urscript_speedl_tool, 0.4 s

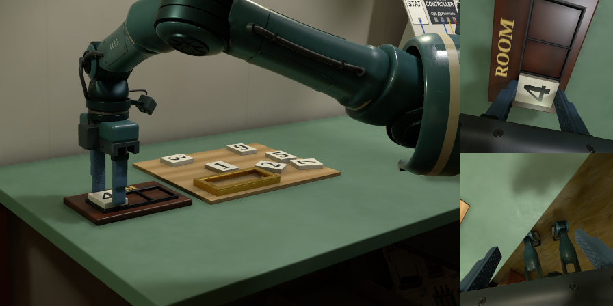R 480 105 1183, 0 100 0, 100 0 -1, 110. L -179 349 996, 0 100 -1, 63 -1 -78, 55. Base. Camera 385, 1 27 96, 100 -5 0

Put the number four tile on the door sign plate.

speedl(in_tool([0.000, 0.000, 0.000, 0.00, 0.00, 0.00]), a=5) # right
rq_move(0) # right
speedl(in_tool([0.001, 0.000, 0.013, 0.00, 0.00, 0.00]), a=5) # left
rq_move(103) # left
set_base([0.000, 0.000, 0.000])
